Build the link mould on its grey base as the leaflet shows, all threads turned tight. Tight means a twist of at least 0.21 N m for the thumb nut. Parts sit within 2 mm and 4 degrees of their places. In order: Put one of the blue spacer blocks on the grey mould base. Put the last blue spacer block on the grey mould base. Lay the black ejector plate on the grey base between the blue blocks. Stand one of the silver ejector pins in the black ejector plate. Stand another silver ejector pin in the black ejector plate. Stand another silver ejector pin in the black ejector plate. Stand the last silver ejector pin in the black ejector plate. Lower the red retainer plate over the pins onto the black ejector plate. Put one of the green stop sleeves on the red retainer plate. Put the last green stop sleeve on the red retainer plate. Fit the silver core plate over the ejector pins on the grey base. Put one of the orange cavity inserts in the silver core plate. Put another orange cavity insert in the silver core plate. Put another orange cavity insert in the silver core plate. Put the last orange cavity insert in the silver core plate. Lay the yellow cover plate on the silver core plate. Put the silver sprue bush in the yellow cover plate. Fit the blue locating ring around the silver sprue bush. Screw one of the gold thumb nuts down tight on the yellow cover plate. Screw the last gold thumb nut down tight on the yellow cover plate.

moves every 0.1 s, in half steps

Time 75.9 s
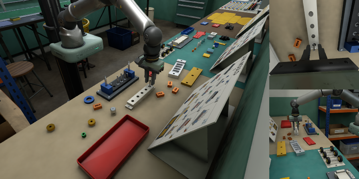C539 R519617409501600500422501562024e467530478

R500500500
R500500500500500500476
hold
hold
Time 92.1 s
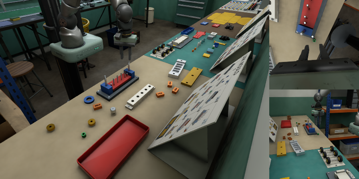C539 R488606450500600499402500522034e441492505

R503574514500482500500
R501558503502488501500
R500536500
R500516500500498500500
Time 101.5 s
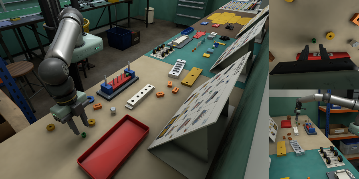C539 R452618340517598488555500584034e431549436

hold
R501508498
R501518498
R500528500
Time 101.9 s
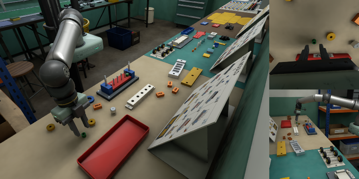C539 R452620340517598488555501584034e431550435

R500534500501500498500
R502534501
R500528500
R500514500
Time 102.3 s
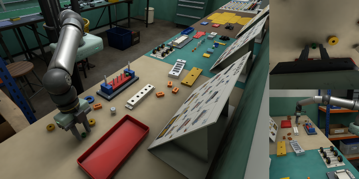C539 R452627340518598489555500584034e431553435

R498508499
hold
R500502500500500500466
hold
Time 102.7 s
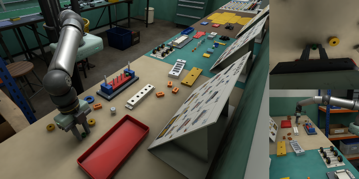C539 R452627340518598489555500584014e431554435

hold
hold
R500498500
R500488500500498500500
R501474503499494502500
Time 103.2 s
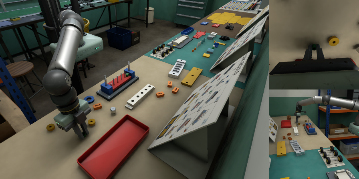C539 R452626340518598489554500584014e431553435

R504454512501482503500
R507436526501470504500e513458516
R514434550501462504500e534434536
R523442572502458505500
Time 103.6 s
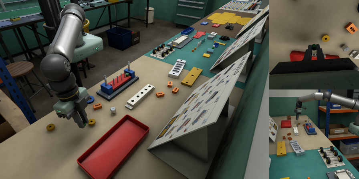C539 R454614346517598492536501593014e434544439

R527450584502458505500
R527456589502460505500
R528458591503460503500
R528458591502460501500
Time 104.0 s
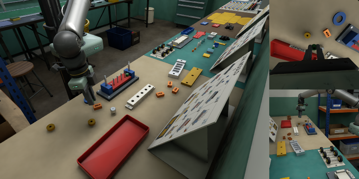C539 R460604365516599498506501600014e442525453

R528458591502460501500
R528458591503460503500
R527458589504460501500
R527460589502458501500
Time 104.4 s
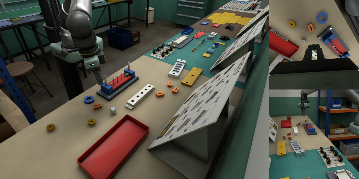C539 R466595384515599504476500597014e443511468

R528466591503454499500
R529482589503452499500
R520524567503450497500
R512564543503448497500
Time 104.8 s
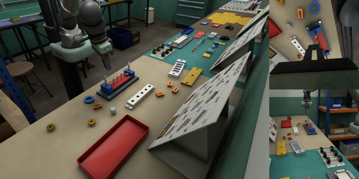C539 R471592403514598510443500582014e441502478

R506582519503456497500
R502576507503466497500e517530472
R499556502501478496500e515526478
R499534502501488498500
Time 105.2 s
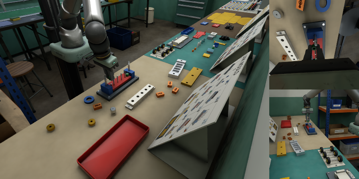C539 R472608405513598516423500563014e443507472

R498514499
hold
R500500500
hold
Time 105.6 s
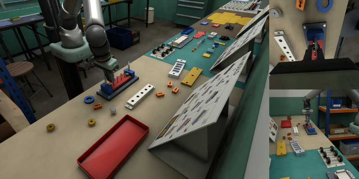C539 R472610405513598516422500562014e444508472

R500500500
R500504500
R500510500
R500512500
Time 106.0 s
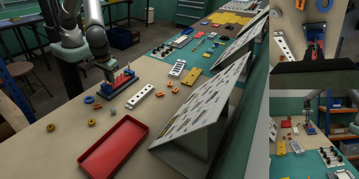C539 R472611405513598516422500562014e444509472

R500512500
R500510500
R500510500
R500510500
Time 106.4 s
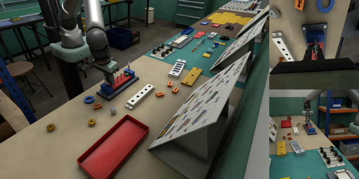C539 R472614405513598516422500562014e445510471

R502510501
R502510501
R500510500
R500510500
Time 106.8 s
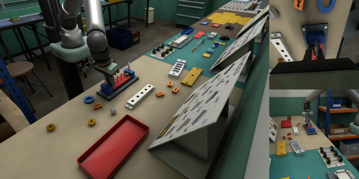C539 R472616405513598516422500562014e445511470

R500510500
R500510500
R500510500
R500510500
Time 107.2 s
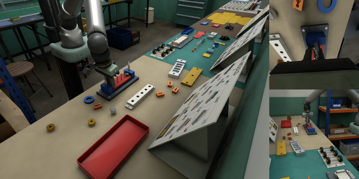C539 R472618405512598516422500562014e446511470

R500498500
hold
hold
hold
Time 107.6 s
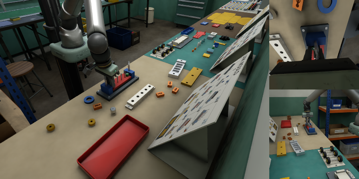C539 R472618405512598516422500562014e446511470

hold
hold
R500498500501500498510
hold
R500500500499500502500
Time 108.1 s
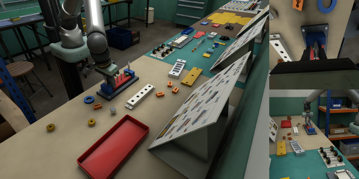C539 R472617405513598516422500562024e445511470

R500500500494500504500
R500500500491500507500
R500500500490500509491
R500504500491498507500
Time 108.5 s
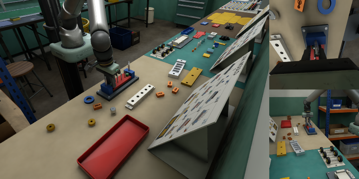C539 R472617405507599510422500562015e447510473

hold
R500504500
R500506500
hold
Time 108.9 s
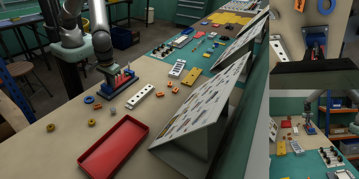C539 R472618405507599508421500562015e448510474

R500502500
hold
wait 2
R500500500500502500511
hold
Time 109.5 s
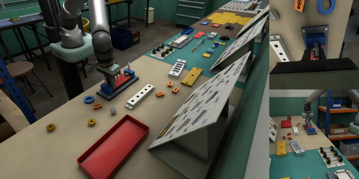C539 R472619405507599508422500562026e448511473

hold
hold
R500494500
R500484500500498500500
R500464500
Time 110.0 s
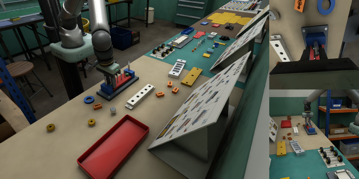C539 R472617405507599508421500562026e448510474

R502440501500498500500
R516428510497496501500
R543434522497494501500
R568456536497494501500
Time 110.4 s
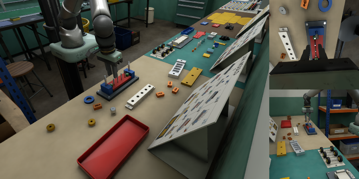C539 R476603408506600507420501560026e446504480

R580486544499496502500
R587506549497496501540
R588514549497496501540
R588514549497496501530
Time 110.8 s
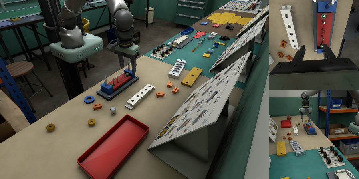C539 R494602418505600506418501557066e452506487

R588514549499496502500
R591514548497496501500
R589514548497496501500
R588514549497496501500
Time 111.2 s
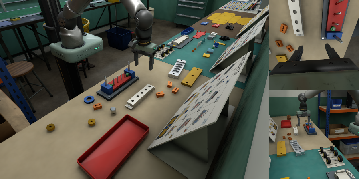C539 R514605429503600504416500554074e460512492

R588514549497496501500e542538526
R588514549497496501500e542544524
R588514549498496499500e540546519
R588514549498496499500
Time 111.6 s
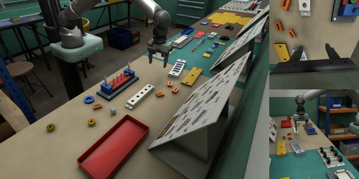C539 R533608440502600503415500552074e469521497

R587514549499496502500
R589516548499496502500
R589516548497496501500
R585514546498496499500
